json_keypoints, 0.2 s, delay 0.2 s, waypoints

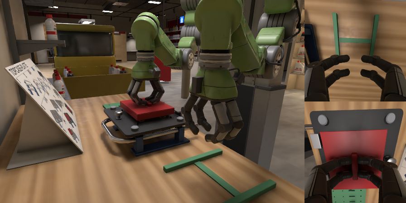R 441 11 106, 0 -1 -100, 100 1 0, 9, tips 18 -13 129, 18 11 130, -18 12 130, -18 -13 130. L 432 311 113, 0 0 -100, -1 100 0, 24, tips 18 20 131, 18 -20 131, -18 -20 131, -18 20 130. Base. Camera 717 594 302, -44 -85 -28, -89 46 0
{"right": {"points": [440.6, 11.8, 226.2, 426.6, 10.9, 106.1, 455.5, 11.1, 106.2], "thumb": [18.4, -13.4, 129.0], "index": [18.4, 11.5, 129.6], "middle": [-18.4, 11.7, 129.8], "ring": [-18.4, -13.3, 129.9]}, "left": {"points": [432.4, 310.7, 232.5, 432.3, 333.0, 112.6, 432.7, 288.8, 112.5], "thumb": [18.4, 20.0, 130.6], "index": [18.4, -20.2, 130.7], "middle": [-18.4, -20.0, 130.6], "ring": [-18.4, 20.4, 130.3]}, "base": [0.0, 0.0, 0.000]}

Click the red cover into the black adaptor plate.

{"right": {"points": [441.8, 11.3, 207.8, 432.3, 10.4, 87.8, 452.3, 10.9, 87.8], "thumb": [18.4, -1.1, 120.9], "index": [18.4, -10.7, 114.0], "middle": [-18.4, -10.9, 113.5], "ring": [-18.4, 8.9, 114.5]}, "left": {"points": [432.4, 310.7, 232.5, 432.4, 333.5, 112.6, 432.9, 288.2, 112.5], "thumb": [18.4, 20.8, 130.1], "index": [18.4, -20.4, 130.9], "middle": [-18.4, -20.7, 130.5], "ring": [-18.4, 21.0, 130.4]}, "base": [-0.7, 0.5, 0.000]}
